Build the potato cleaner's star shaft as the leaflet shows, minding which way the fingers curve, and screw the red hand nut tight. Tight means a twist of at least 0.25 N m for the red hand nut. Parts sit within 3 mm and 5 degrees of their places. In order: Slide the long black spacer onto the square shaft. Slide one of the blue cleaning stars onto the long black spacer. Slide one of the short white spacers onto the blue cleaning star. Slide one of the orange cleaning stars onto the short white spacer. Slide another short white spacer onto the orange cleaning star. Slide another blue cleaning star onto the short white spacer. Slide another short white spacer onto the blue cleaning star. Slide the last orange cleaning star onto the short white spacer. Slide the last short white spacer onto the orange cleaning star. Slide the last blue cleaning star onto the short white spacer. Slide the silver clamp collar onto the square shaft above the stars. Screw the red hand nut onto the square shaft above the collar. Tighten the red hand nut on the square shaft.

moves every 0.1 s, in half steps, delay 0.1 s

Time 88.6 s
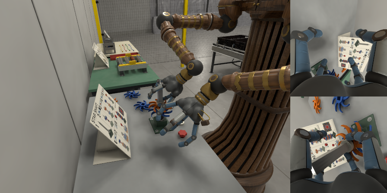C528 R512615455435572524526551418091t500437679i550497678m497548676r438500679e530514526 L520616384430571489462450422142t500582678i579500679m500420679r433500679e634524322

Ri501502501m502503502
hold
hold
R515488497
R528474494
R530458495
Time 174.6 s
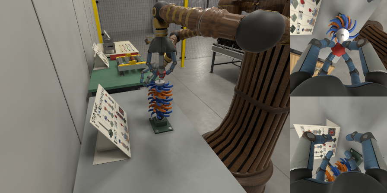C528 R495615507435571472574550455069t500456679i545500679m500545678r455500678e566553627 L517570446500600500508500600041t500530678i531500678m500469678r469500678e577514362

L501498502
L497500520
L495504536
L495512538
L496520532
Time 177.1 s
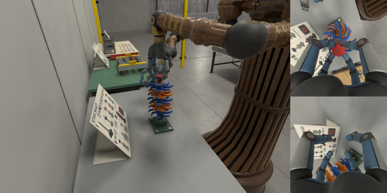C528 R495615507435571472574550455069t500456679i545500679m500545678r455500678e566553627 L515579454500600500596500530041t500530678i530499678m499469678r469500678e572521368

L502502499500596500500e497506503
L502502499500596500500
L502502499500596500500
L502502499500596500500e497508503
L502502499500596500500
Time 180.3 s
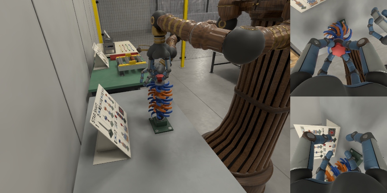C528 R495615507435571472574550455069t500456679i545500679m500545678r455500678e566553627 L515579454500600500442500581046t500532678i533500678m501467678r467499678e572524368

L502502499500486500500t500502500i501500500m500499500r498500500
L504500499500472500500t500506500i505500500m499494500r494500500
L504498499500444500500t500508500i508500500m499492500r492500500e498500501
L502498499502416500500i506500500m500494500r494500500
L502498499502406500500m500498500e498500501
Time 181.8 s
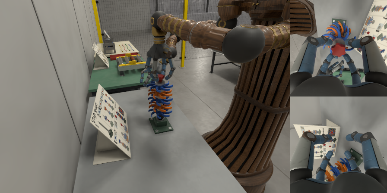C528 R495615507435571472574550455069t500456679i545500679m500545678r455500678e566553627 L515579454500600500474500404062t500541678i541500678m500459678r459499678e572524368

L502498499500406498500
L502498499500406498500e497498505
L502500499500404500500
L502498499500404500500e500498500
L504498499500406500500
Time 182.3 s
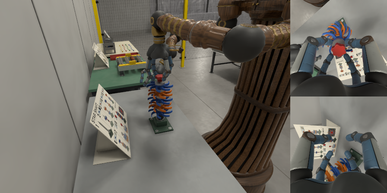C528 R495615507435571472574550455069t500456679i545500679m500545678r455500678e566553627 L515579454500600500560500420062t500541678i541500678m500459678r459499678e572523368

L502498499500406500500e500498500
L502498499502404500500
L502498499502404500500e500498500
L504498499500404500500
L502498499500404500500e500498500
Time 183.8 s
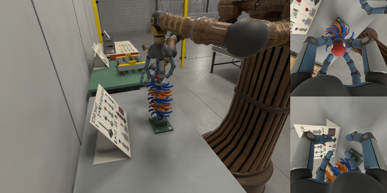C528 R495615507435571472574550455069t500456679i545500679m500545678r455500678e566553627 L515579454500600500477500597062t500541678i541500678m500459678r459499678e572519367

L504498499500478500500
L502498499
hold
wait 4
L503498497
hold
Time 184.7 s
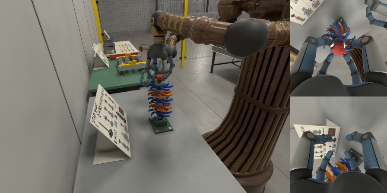C528 R495615507435571472574550455069t500456679i545500679m500545678r455500678e566553627 L515579454500600500468500595062t500541678i541500678m500459678r459499678e572519367

hold
hold
Lt500496500i496500500m500504500r504501500
L504498499500504500500t500490500i490500500m500510500r510501500
L504498499500512500500t500489500i489500500m500511500r511500500
L502498499500526500500t500490500i489500500m500511500r511500500e500500500
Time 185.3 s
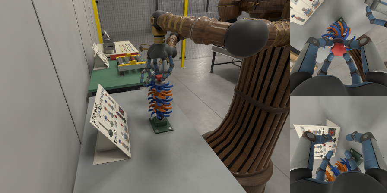C528 R495615507435571472574550455069t500456679i545500679m500545678r455500678e566553627 L515579454500600500472500596046t500533679i534500679m500467679r467500679e572519367

L502500499500554500500t500494496i490500495m500510495r509500495
L502500499500582500500t500484490i475501485m501525485r524500486e497508503
L502500499500594500500t500474483i462501474m501538474r537500475
L504498499502596500500r537499476e500504500
L504496499502596500500
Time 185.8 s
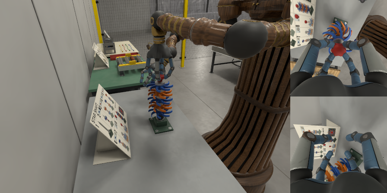C528 R495615507435571472574550455069t500456679i545500679m500545678r455500678e566553627 L515580454500600500543499590041t500531677i531499677m499470677r470501677e572520367

L504496499500596502500m502536477r536499477
L504496499500596502500i463502477e497506503
L504496499500596500500
L504496499500596500500e497504503
L504496499500596500500
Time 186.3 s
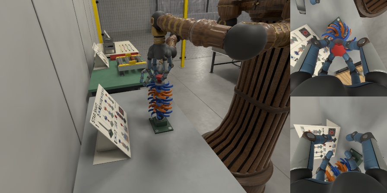C528 R495615507435571472574550455069t500456679i545500679m500545678r455500678e566553627 L515580454500600500598500521041t500530677i531499677m499469677r470500677e572521368

L504496499500596500500
L504496499500596500500e497502505
L504496499500596500500
L504496499500596500500
L504496499500596500500e497502505
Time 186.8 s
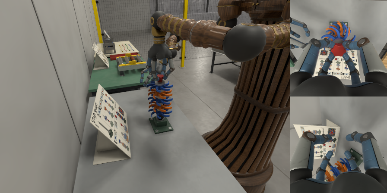C528 R495615507435571472574550455069t500456679i545500679m500545678r455500678e566553627 L515580454500600500582500442041t500530677i531499677m499469677r470500677e572522368

L504496499500596500500
L504496499500596500500i463503477m503537477r536498477e497504503
L504496499500596500500
L504496499500594500500e500502502
L504496499500594500500
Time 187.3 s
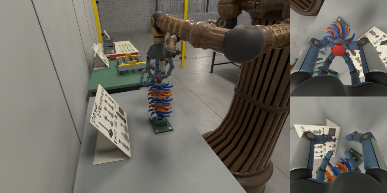C528 R495615507435571472574550455069t500456679i545500679m500545678r455500678e566552627 L515580454500600500504500400041t500531677i531500677m499470677r470500677e572523368

L505496497500596500500e500502500
L505496497500596500500
L505496497500596502500e500502500
L505496497500596502500
L505496497500596500500e497504503
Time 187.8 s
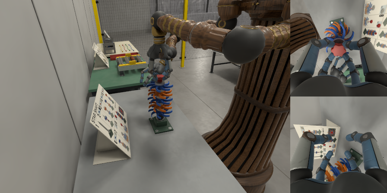C528 R495615507435571472574550455069t500456679i545500679m500545678r455500678e566553627 L515580454500600500418500443041t500531677i531500677m499470677r470500677e572524368

L505496497500596500500
L505496497500596500500e498502501
L505496497500596502500
L502496499500596502500i463503477m503536477e498500501
L503496497500594500500
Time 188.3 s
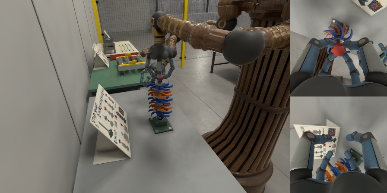C528 R495615507435571472574550455069t500456679i545500679m500545678r455500678e566553627 L515580454500600500405500531041t500531677i531500677m500470677r470500677e572525368

L503496497500594500500e498500501
L502496499500592500500
L502496499500564500500
hold
L502496499500504502500
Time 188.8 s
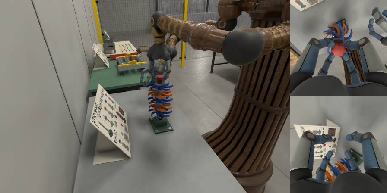C528 R495615507435571472574550455069t500456679i545500679m500545678r455500678e566553627 L515580454500600500442500582041t500531677i531500677m500470677r470500677e572525368

hold
Lt500477487i466503479m503533479r532499480
Lt500489495i483502492m501516492r516500492
Lt500501500i499500500m500500501r500500501
L503496497502498500500i501500500m500499500r499500500
Lt500501500i501500500m500499500r499500500
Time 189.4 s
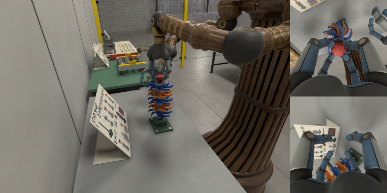C528 R495615507435571472574550455069t500456679i545500679m500545678r455500678e566553627 L515580454500600500442500581046t500533678i533500678m500468678r468500678e572525368

L502498499500492500500t500501499i501500499m500499499r499500499
L502498499500482500500t500503499i503500499m500497499r497500499
L502498499500454500500t500507500i507500500m500493500r493500500e498496501
L504498499500424500500t500506502i506500501m500493501r493500501
L504498499500408500500e497498503
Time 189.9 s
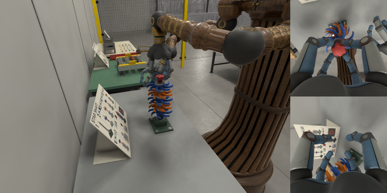C528 R495615507435571472574550455069t500456679i545500679m500545678r455500678e566553627 L515580454500600500418500557058t500540678i539500678m500461678r461500678e572525368

L502500499500406500500
L502498499500404500500e498500501
L502498499500404500500
L502498499500404500500e500496502
L502500499500404500500
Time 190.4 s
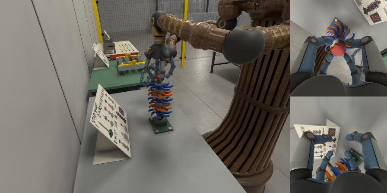C528 R495615507435571472574550455069t500456679i545500679m500545678r455500678e566553627 L515580454500600500405500469061t500541679i540500678m500459679r460500678e572524368

L503498497500406500500e500500500
L502498499500406500500
L502498499500404500500e500498500
L504500499500404500500
L502498499500406500500e500500502
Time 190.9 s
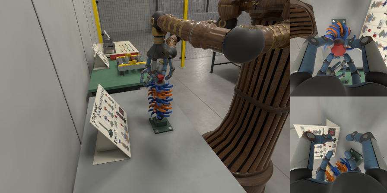C528 R495615507435571472574550455069t500456679i545500679m500545678r455500678e566553627 L515580454500600499466499406061t500541679i540500678m500459679r460500678e572524368

L502498499502406500500
L502498499500404500500e500500500
L502498499500404500500
L502498499500404500500e500498500
L504500499502404500500
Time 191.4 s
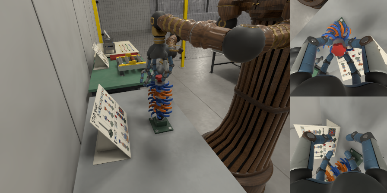C528 R495615507435571472574550455069t500456679i545500679m500545678r455500678e566553627 L515580454500600499554499416061t500541679i540500678m500459679r460500678e572523368

L502498499502406500500e500500500
L503498497500406498500
L503498497500404498500e500496500
L502500499500404500500
L502498499500406500500e500494502
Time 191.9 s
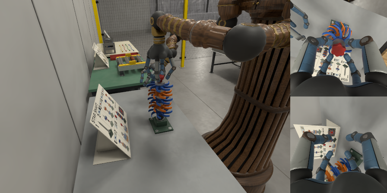C528 R495615507435571472574550455069t500456679i545500679m500545678r455500678e566553627 L515580454501600500600499491061t500541679i540500678m500459679r460500678e572522368

L504498499502406500500
L502496499502404500500
L502496499500404500500e497498503
L504500499500404500500
L504500499500404500500e500496500
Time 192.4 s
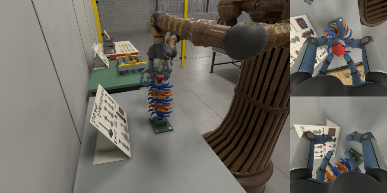C528 R495615507435571472574550455069t500456679i545500679m500545678r455500678e566552627 L515579454500600500568500574061t500541679i540500678m500459679r460500678e572521368

L502500499500406500500
L500496498500406500500e500492502
L502498499500404500500
L505498497500404500500
L504498499501426502500
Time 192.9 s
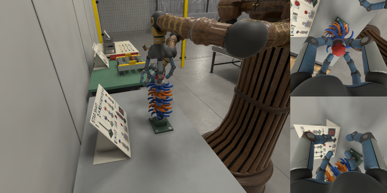C528 R495615507435571472574550455069t500456679i545500679m500545678r455500678e566553627 L515580454500600500483500599061t500541679i540500678m500459679r460500678e572520368

L502500499500466502500e500496500
hold
hold
hold
Lt500494500i495500500m500505500r505500500
L503498497500504500500t500489500i490500500m500510500r510500500
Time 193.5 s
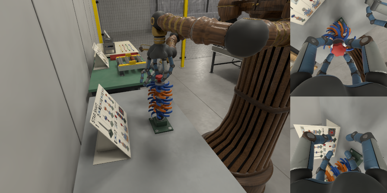C528 R495615507435571472574550455069t500456679i545500679m500545678r455500678e566553627 L515580454500600500469500595061t500540679i540500679m500460679r460500678e572519367

L504498499500512500500t500488500i489500500m500511500r511500500
L504498499502526500500t500498500i490500500m500511500r510500500
L502498499500554500500t500493495i490500495m500509495r509500495
L502500499500582500500t500481489i474500485m500525485r524500486e497508503
L504500499500594500500t500471483i462500474m500537475r537499475
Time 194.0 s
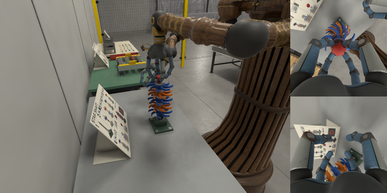C528 R495615507435571472574550455069t500456679i545500679m500545678r455500678e566553627 L515580454500600500499500600045t500533679i532500679m500468679r468500679e572520367

L504498499500596500500t500472484i462501475m501538476r537500476e500504500
L504496499500596500500m501537476
L502496499500596500500
L502496499500596500500i463502476e497506503
L504496499500596500500
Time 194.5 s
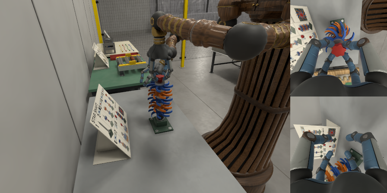C528 R495615507435571472574550455069t500456679i545500679m500545678r455500678e566553627 L515580454500600500579499561043t500531678i531499678m499468678r469500678e572522368

L504496499500596500500e497498505
L502496499500596500500
L504496499500596502500
L504496499500596502500e497506503
L502496499500596500500
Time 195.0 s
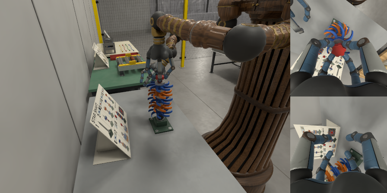C528 R495615507435571472574550455069t500456679i545500679m500545678r455500678e566553627 L515580454500600500597500475043t500531678i531500678m499468678r469500678e572523368

L502496499500596500500e497500505
L504496499500594500500
L504496499500594502500e497500505
L504496499500596502500
L504496499500596500500t500473485i463503476m502537477r537499477e500502500
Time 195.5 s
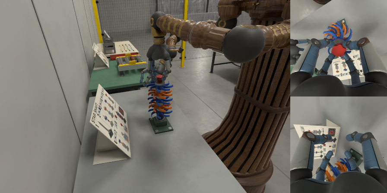C528 R495615507435571472574550455069t500456679i545500679m500545678r455500678e566553627 L515580454500600500540499408043t500531678i531500678m499469678r469500678e572523368

L504496499500596500500
L504496499500596500500
L504496499500596500500e500504500
L504496499500596500500
L504496499500596500500e500500502
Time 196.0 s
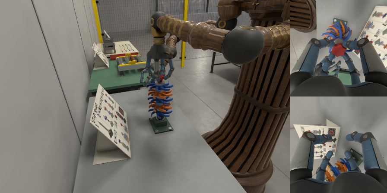C528 R495615507435571472574550455069t500456679i545500679m500545678r455500678e566553627 L515580454500600499451500413043t500531678i531500678m500469678r469500678e572524368

L504496499502596500500
L504496499502596500500e500502500
L504496499500596500500
L504496499500596502500
L505496497500596500500e498502500
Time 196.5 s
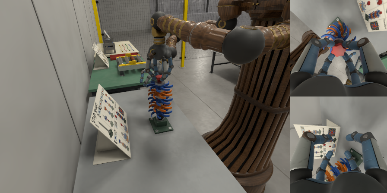C528 R495615507435571472574550455069t500456679i545500679m500545678r455500678e566553627 L515580454500600500401500486043t500531678i531500678m500469678r469500678e572525368

L505496497500596500500
L504496499500594500500e498500501
L504496499500594500500
L505496497500592500500e500504500
L503496497500564500500
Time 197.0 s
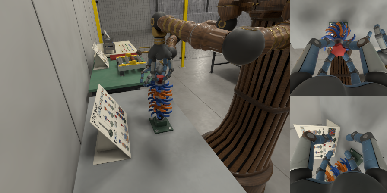C528 R495615507435571472574550455069t500456679i545500679m500545678r455500678e566553627 L515580454500600500428500569043t500531678i532501678m501469678r469499678e572525368

L502496499500526500500
hold
Lt500474485i462502475m501537476r536501477
hold
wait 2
L504494499
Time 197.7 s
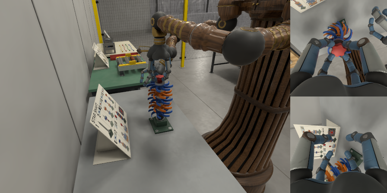C528 R495615507435571472574550455069t500456679i545500679m500545678r455500678e566553627 L515580454500600500443500582043t500531678i532501678m501469678r469499677e572525368

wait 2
Lt500482491i473501485m501525486r525501486
Lt500496498i493500497m500506497r506500497
L502494499500498500500t500501500i501500500m500499500r499500500
L503494497500496500500t500501500m500499500r499500500
L503494497500488500500t500501500i501500500m500499500r499500500
L502496499500476500500t500502499i501500499m500499499r498500499
L502498499500446500500t500505500i506500500m500495500r494500500e497498503
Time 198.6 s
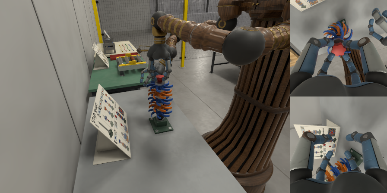C528 R495615507435571472574550455069t500456679i545500679m500545678r455500678e566553627 L515580454500600500437500578048t500534678i534501679m501466678r466499678e572525368

L502500499500418500500t500506500m499494500
L502500499500406500500t500504501i505499501m499495501e498500501
L502500499502404500500r498501501
L502498499502404500500e498500501
L504498499500404500500m500499500r499500500
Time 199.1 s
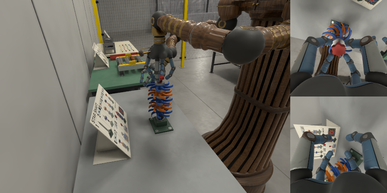C528 R495615507435571472574550455069t500456679i545500679m500545678r455500678e566553627 L515580454499600500400499509060t500540679i540500679m500460678r460500679e572525368

L504498499500406500500r499500500e497498503
L502498499500406500500
L503498497500404500500e500496502
L502500499500404498500
L502498499500404500500e497500503
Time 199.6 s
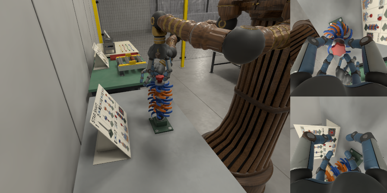C528 R495615507435571472574550455069t500456679i545500679m500545678r455500678e566553627 L515580454500600499432499427061t500540679i540500679m500460678r459500679e572524368

L502498499500404500500
L502498499500406500500e500496502
L502500499502406500500
L502498499500404500500e500500500
L503498497500404500500
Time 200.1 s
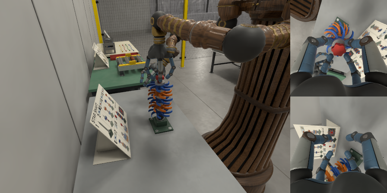C528 R495615507435571472574550455069t500456679i545500679m500545678r455500678e566553627 L515580454500600500516500401061t500540679i540500679m500460678r459500679e572523368

L502498499500404500500e500500500
L504498499502404500500
L502498499502406500500e500498500
L502498499500406500500
L502498499500404498500e500498500
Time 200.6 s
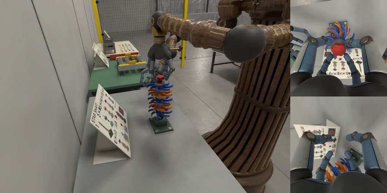C528 R495615507435571472574550455069t500456679i545500679m500545678r455500678e566553627 L515580454500600500588500452061t500540679i540500679m500460678r459500679e572522368

L502500499502404500500
L503498497500404500500e500498500
L504498499500406500500
Re495500497 L502498499502406500500e500496502
L502500499502404500500
